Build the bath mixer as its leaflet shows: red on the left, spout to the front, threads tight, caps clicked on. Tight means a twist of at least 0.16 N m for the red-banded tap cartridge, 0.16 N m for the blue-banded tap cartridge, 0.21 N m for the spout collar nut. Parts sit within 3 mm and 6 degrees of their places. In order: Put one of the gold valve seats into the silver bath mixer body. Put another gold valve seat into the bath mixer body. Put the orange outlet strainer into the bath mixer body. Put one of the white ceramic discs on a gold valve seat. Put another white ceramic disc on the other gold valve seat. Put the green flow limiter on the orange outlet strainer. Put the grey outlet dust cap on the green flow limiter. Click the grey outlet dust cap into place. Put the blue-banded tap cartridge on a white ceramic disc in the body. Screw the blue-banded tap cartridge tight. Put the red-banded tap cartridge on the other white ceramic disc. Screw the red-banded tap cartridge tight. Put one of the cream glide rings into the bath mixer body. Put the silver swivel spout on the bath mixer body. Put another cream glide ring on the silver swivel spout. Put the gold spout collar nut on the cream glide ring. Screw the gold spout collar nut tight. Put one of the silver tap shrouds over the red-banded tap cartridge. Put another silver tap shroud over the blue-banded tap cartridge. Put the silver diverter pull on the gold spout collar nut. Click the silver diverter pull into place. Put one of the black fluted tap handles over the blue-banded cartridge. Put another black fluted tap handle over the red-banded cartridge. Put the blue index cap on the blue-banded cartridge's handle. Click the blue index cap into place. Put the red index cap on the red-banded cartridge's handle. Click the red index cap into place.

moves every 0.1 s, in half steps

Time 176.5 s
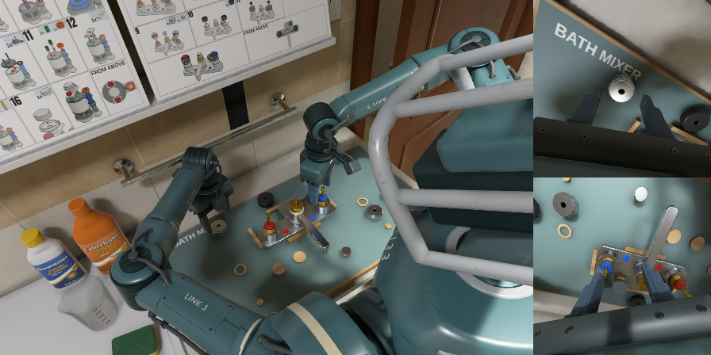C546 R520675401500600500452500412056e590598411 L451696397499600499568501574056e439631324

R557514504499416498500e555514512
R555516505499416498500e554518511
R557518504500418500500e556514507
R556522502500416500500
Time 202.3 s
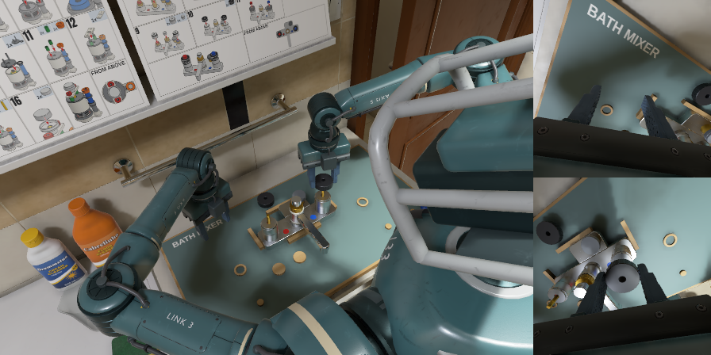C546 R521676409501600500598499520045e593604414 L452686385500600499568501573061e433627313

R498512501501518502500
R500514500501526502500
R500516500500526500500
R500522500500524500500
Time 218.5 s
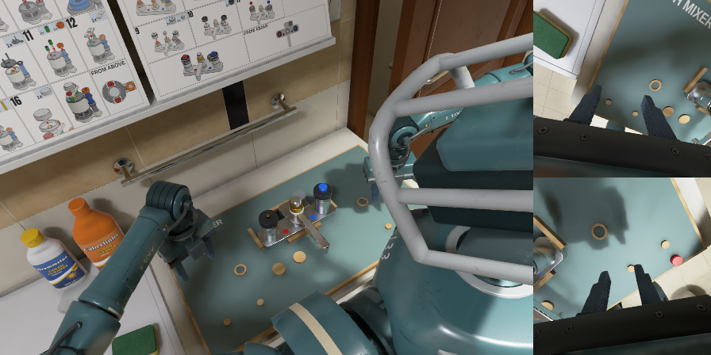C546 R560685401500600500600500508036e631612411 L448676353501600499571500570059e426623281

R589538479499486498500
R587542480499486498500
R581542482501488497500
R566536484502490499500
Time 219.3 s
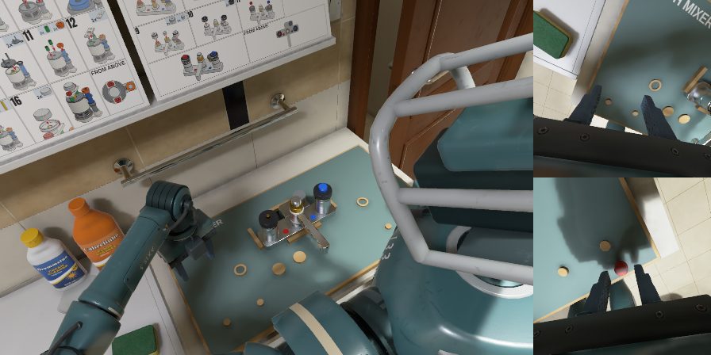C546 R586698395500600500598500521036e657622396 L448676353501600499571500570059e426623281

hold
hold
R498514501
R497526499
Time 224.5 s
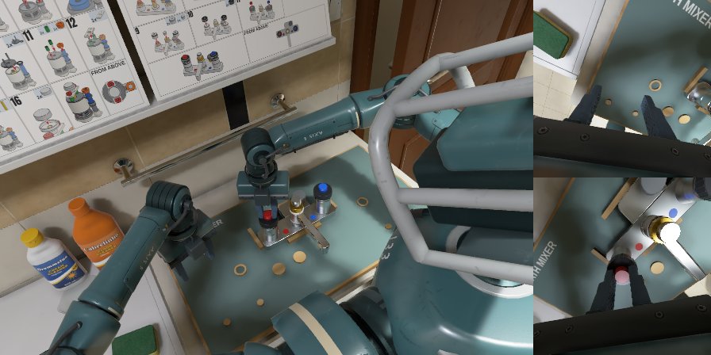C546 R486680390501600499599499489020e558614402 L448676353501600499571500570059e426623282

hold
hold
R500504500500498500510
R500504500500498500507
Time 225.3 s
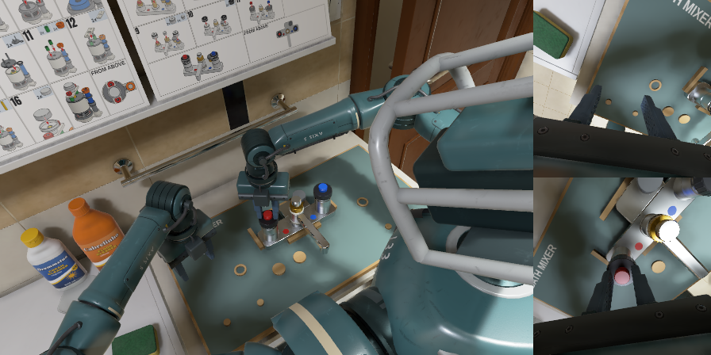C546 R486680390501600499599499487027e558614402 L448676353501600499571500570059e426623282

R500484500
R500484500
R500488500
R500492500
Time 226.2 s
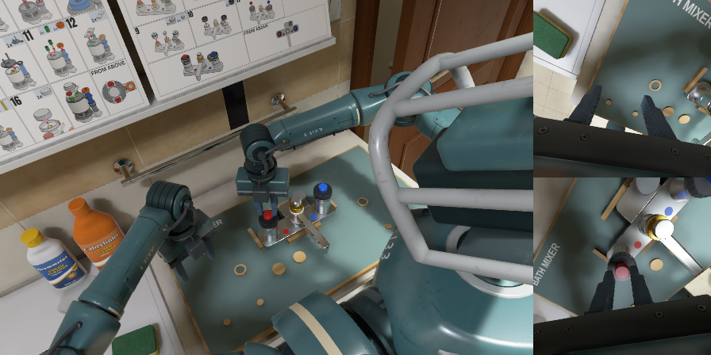C546 R486677390501600500599499487019e558612402 L448676353501600499571500570059e426623282

R500500500
hold
hold
hold
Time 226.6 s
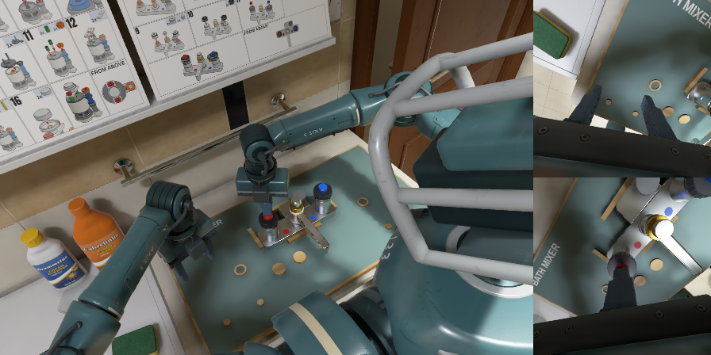C546 R486677390501600500599499487000e558612402 L448676353501600499571500570059e426623282

R500504500
R501512502
R501520502
R500526500
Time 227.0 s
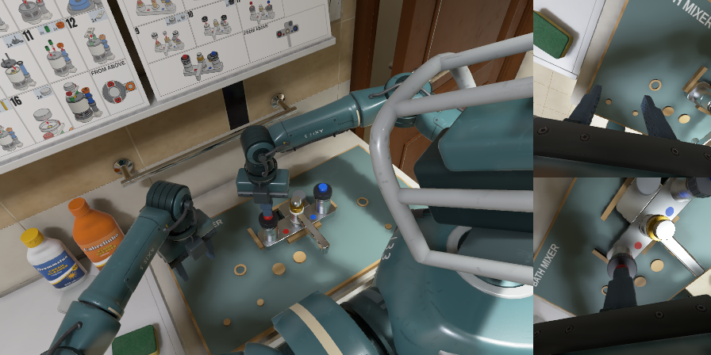C546 R486678390501600500599500487000e558613402 L448676353500600499571500570059e426623282

R500536500
R500542500
R501546502499500498500
hold
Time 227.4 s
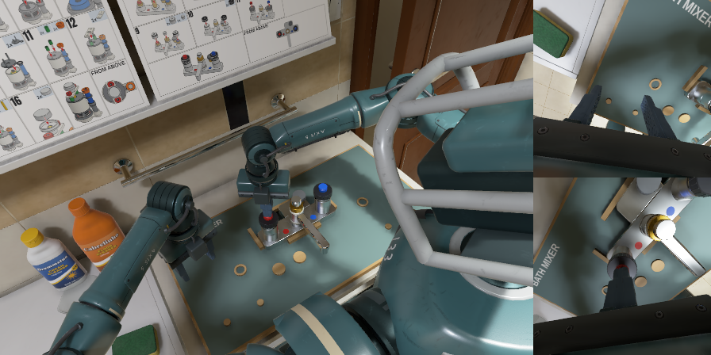C546 R486678390500600501599500486000e558613402 L448676353500600499571500570059e426623282

R501534502
R501514502
R501504502
hold
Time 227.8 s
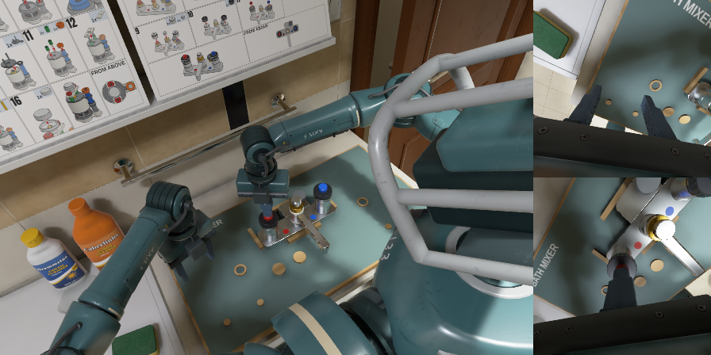C546 R486678390501600500599499487000e558613402 L447676353501600499571500570059e426623282

hold
hold
hold
R508488505500498500540e506482501
R520476509500494500540e520476509
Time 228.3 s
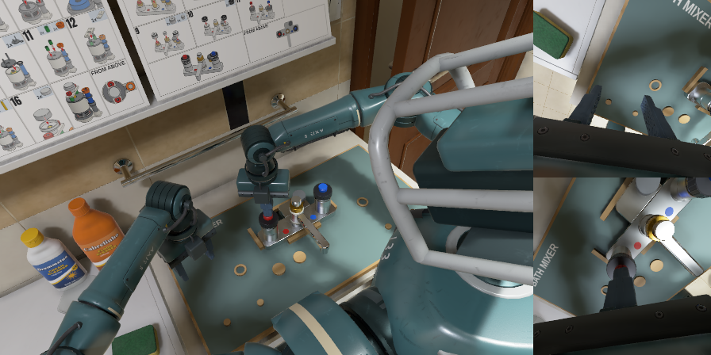C546 R486677391501600500599499487000e559612402 L447676353501600499571500570059e426623282

R551474517500490500540
R583484530500488500540
R599492537500486500540
R603498536500486500534
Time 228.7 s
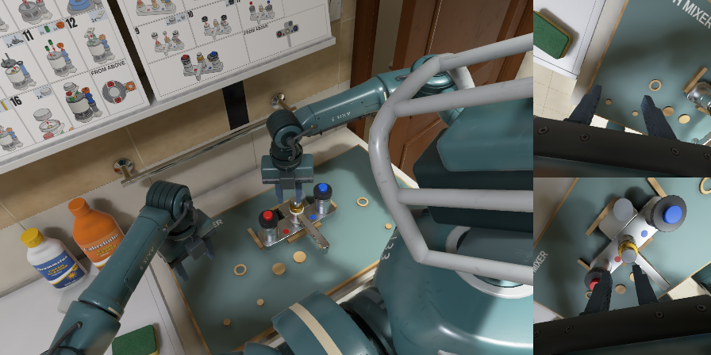C546 R502673396500600500600500496035e574608410 L448676353501600499571500570059e426623282

R605500535499486498500
R603502536499486498500
R603504536499486498500
R603504536499486498500e608498505
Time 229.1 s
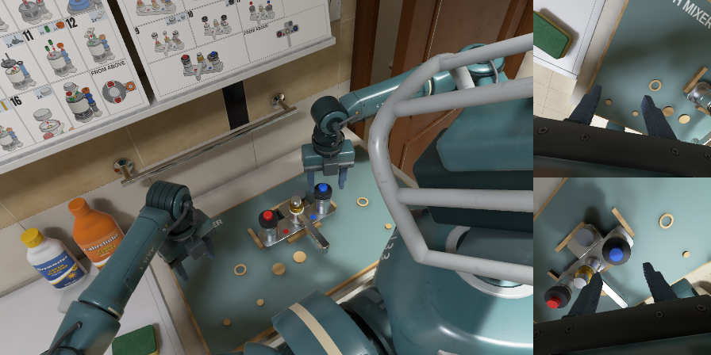C546 R525673404500600500600500507060e598609416 L448676353501600499571500570059e426623281

R605504538500486500500
R603504536502486499500
R603506536501486497500
R601506536499486498500
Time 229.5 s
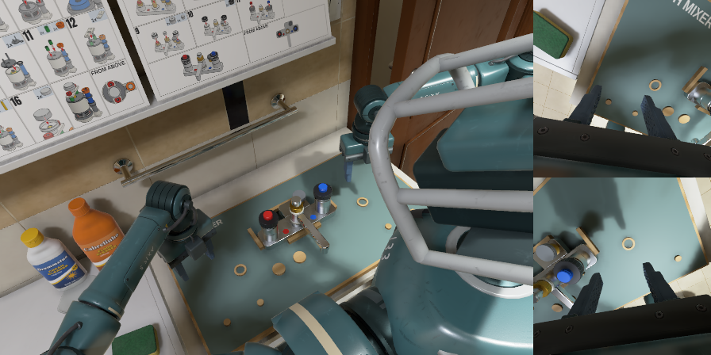C546 R548674412500600500598500518060e622610414 L448676353501600499571500570059e426623281

R585504529499490498500
R563502521499492498500
R535500514
hold
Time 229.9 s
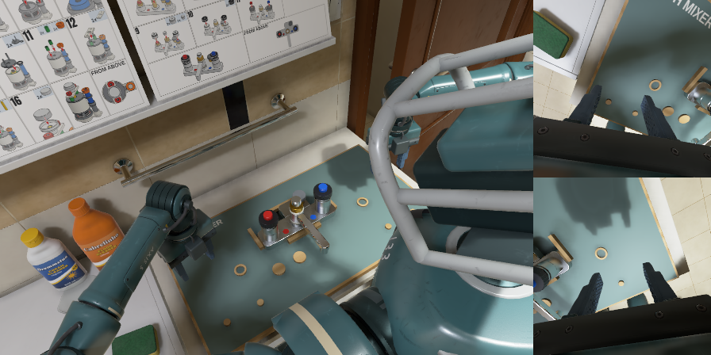C546 R562675417500600499597500524060e636613409 L448676353501600499571500570059e426623281

R500500500502500499500
hold
hold
hold
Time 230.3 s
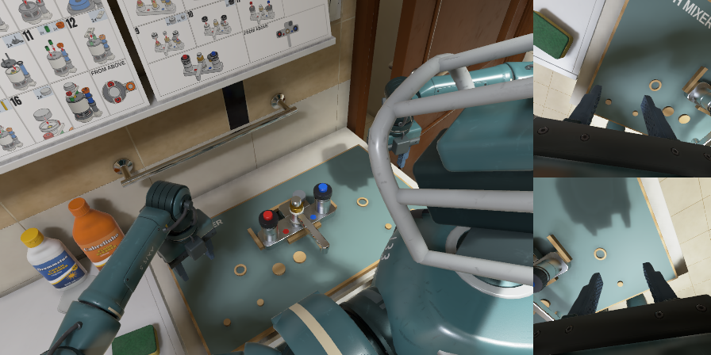C546 R562675417501600500597499524060e635613409 L448676353501600499571500570059e426623282

hold
hold
hold
hold
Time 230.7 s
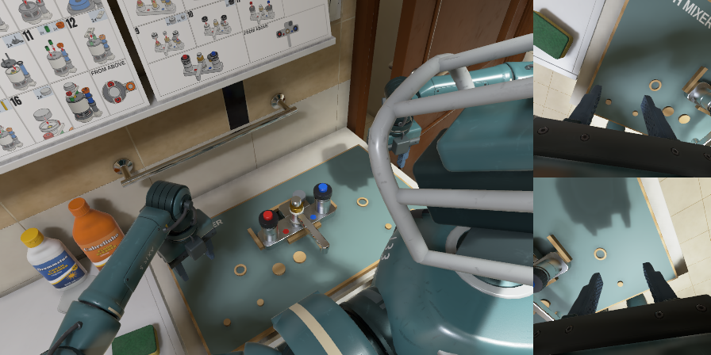C546 R562675417501600500597499524060e635613409 L448676353501600499571500570059e426623282

hold
hold
hold
hold
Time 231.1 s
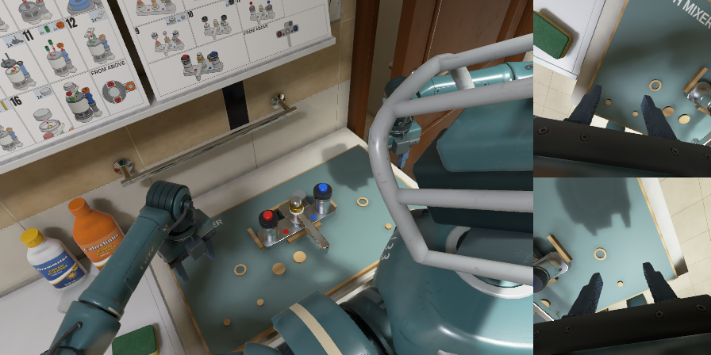C546 R562675417501600500597499524060e635613409 L448676353501600499571500570059e426623282

done
